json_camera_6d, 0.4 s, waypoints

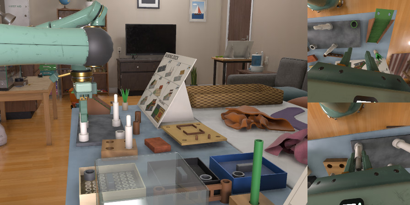R -229 49 1040, -1 98 22, -32 -21 92, 20. L -228 -158 1328, 0 98 21, 7 -21 97, 40. Base. Camera 360, 0 -98 -21
{"right": {"position": [-0.229, 0.049, 1.040], "rotation": [-0.947, 0.064, -0.314, -0.321, -0.206, 0.924], "gripper": 0.020}, "left": {"position": [-0.228, -0.158, 1.328], "rotation": [-0.997, -0.014, 0.073, 0.075, -0.212, 0.975], "gripper": 0.040}, "base": [0.000, 0.000, 0.000]}

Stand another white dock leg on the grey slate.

{"right": {"position": [-0.229, 0.053, 1.042], "rotation": [-0.947, 0.065, -0.314, -0.320, -0.207, 0.924], "gripper": 0.000}, "left": {"position": [-0.228, -0.158, 1.328], "rotation": [-0.997, -0.014, 0.073, 0.075, -0.212, 0.975], "gripper": 0.040}, "base": [0.000, 0.000, 0.000]}
